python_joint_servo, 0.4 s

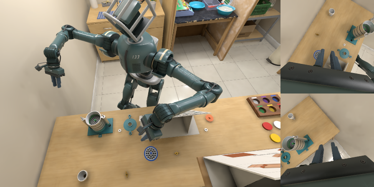R joints 127 72 -112 111 -89 72 28, 494 -331 321, 49 9 -87, 19 -98 1, 26. L joints 108 74 -90 105 -78 76 -5, 486 326 319, 39 -29 -87, -60 -80 0, 20. Torso joints 414. Base. Camera 635 452 983, -45 -34 -83, -53 85 -6
right.servo_j([2.218, 1.248, -1.957, 1.938, -1.559, 1.256, 0.493])
right.gripper.move(0.026)
left.servo_j([1.879, 1.296, -1.575, 1.829, -1.366, 1.327, -0.083])
left.gripper.move(0.020)
torso.move(0.414)
base.move(0.000, 0.000, 0.000)

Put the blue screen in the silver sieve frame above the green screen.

right.servo_j([2.218, 1.249, -1.957, 1.938, -1.559, 1.256, 0.493])
left.servo_j([1.879, 1.295, -1.574, 1.828, -1.366, 1.327, -0.083])
base.move(-0.013, 0.017, 0.217)
